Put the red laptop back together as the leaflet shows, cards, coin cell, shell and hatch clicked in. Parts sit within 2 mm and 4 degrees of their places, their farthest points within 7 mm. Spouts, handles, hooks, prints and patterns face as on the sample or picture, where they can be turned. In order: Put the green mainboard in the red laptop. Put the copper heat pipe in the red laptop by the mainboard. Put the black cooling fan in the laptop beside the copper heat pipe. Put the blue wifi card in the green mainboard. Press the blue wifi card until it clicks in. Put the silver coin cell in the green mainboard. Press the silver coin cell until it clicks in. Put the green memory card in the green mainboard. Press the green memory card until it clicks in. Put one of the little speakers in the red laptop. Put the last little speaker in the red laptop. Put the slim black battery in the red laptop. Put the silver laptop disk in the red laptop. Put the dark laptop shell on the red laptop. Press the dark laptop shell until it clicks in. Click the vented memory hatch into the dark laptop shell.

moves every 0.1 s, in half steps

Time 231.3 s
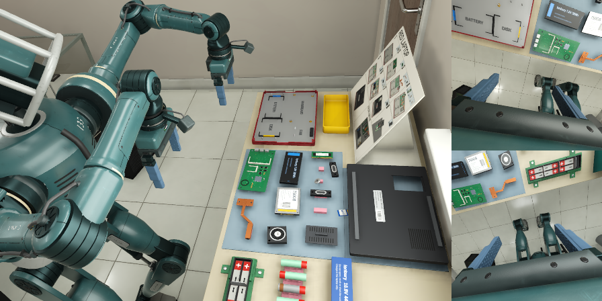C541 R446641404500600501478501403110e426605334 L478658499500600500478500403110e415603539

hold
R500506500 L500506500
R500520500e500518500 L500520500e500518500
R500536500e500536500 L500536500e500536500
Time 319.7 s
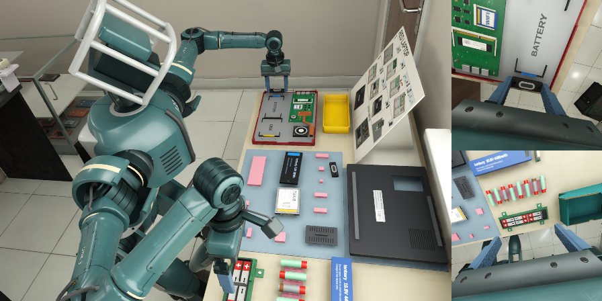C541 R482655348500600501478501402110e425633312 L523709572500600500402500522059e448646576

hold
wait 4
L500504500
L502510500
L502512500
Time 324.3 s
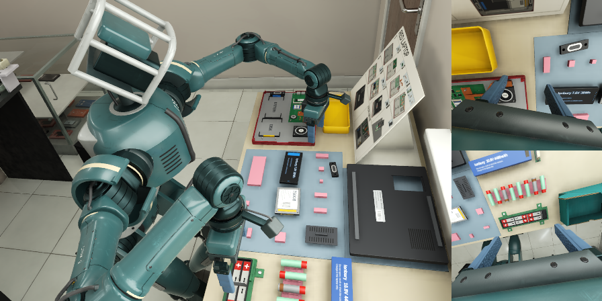C541 R482655348500600501478501402110e425632312 L547701487499600500453500412076e499645547

L523500419500464498500e543500439
L523500417500464500500e541496433
L523500417500464500500e540498427
L523502421500466500500
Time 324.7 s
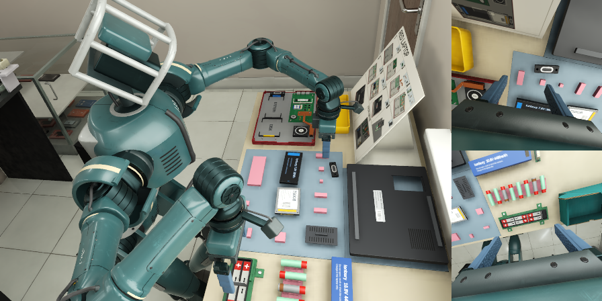C541 R482655348500600501478501403110e425633312 L552701469499600500478500402076e509645533

L520504431498470498500
L516510446498476498500
L510516467500484500500
L504520483500492500500
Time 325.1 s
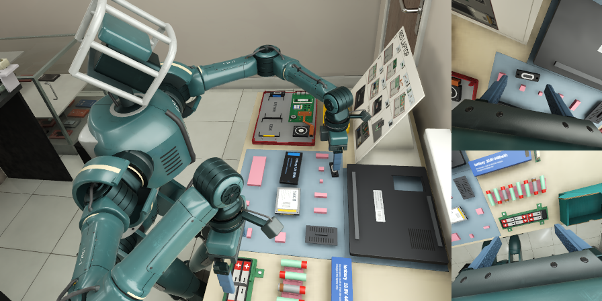C541 R482655348500600501478501402110e425633312 L554703459499600500493500400076e513646521

hold
hold
L500500500
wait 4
L500510500
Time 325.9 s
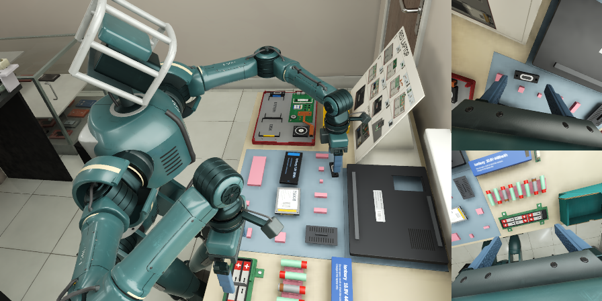C541 R482655348500600501478501402110e425633312 L555705458500600500494500400076e513647521

L500520500
L500534500
L500540500
L500534500
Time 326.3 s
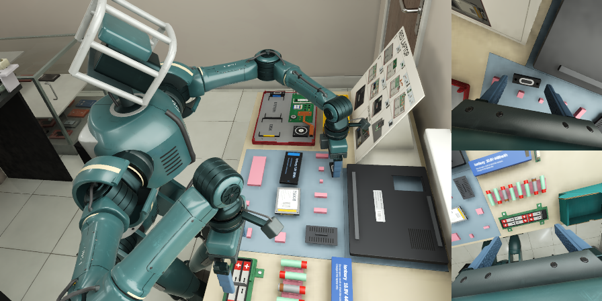C541 R482655348500600501478501402110e425633312 L555712459500600500494500400076e513650521

L500524500
hold
L500504502
hold
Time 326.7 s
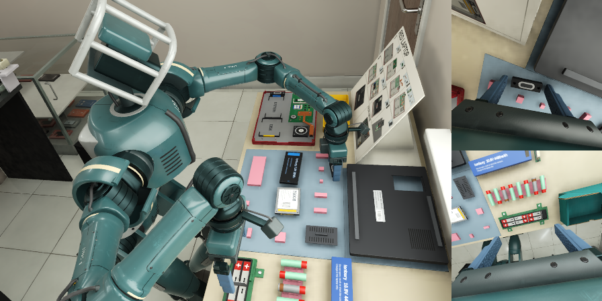C541 R482655348500600501478501402110e425633312 L555715459500600500494500400076e513652521

L500500500500500500478
hold
hold
hold
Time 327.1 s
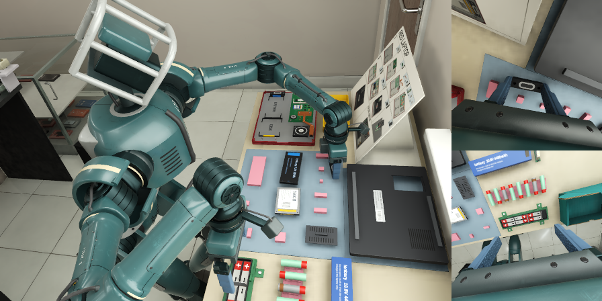C541 R482655348500600501478501402110e425633312 L555715459500600500494500400060e513652521

hold
hold
L500494500
L500486500
L498470502500502500500e499480506
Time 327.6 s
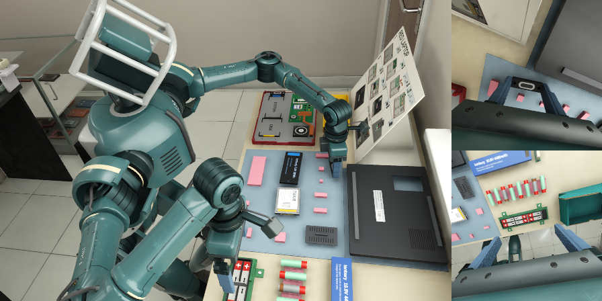C541 R482655348500600501478501402110e425633312 L554713459500600500494500400059e513651521

L496454504500506500500e499472508
L489452509500512500500
L478464519500522500500
L471478527500530500500
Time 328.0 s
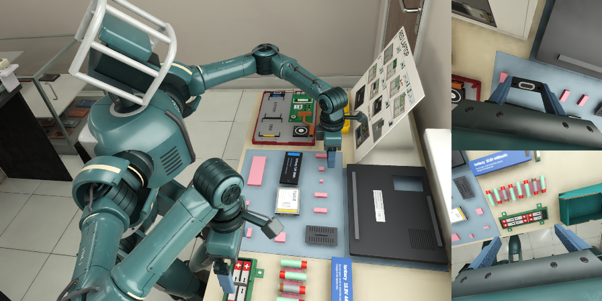C541 R482655348499600501478501402110e425633312 L552704461500600500484500401059e512646525

L467490532500534500500
L465496532500536502500
L465498532500536502500
L465500532500536500500
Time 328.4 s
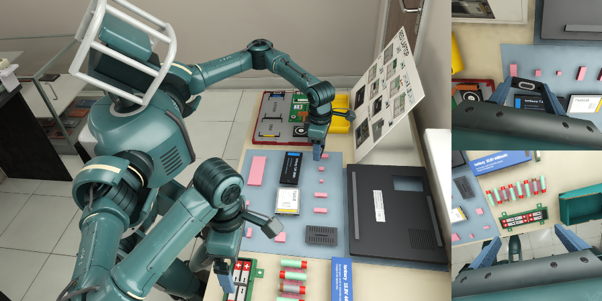C541 R482655348500600501478501402110e425633312 L544703469500600499456500410059e508646533

L465502532500536500500
L465502532500536500500
L467500532502536500500e480494534
L467498532502534500500e478494535
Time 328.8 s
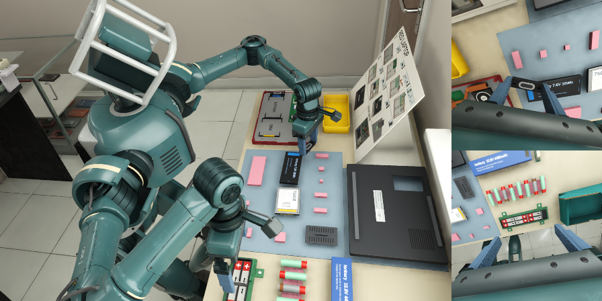C541 R482655348500600501478501402110e425633312 L537703475500600500436500423059e503646542

L465500532500534502500e476498537
L465502532500536502500e472500535
L466500534500536500500e472500535
L467498532500536500500e471500531
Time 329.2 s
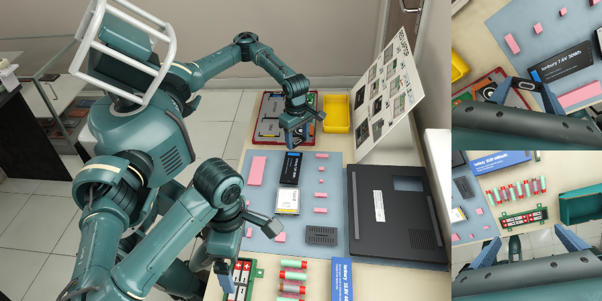C541 R482655348499600501478501402110e425633312 L530703482500600500418500443059e497646550

L467500532500536502500e471500529
L465500532500536502500e469498530
L465500532500534500500
L465500532500534500500
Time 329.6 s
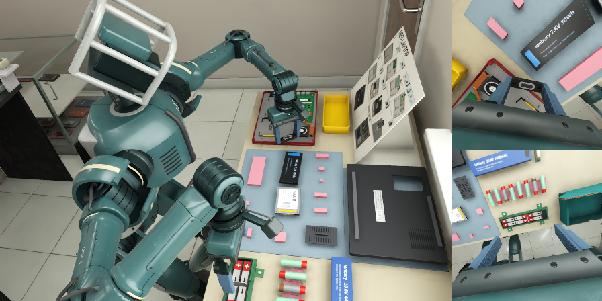C541 R482655348500600501478501402110e425633312 L522703490500600500405500470059e491645557

L465500532500536500500
L465500532500536500500
L465500532500536500500
L467502532500536500500
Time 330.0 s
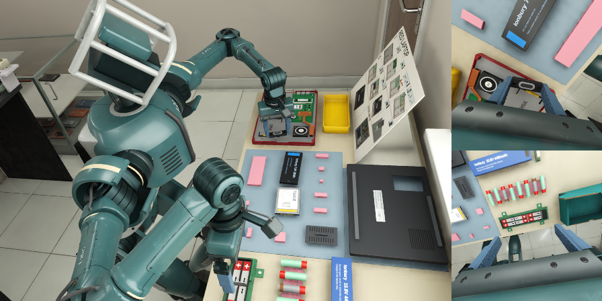C541 R482655348500600501478501402110e425633312 L515703496500600500400500494059e482646564

L467506532500534500500
L469512530500532502500
L473520525500528502500
L482524516502518500500
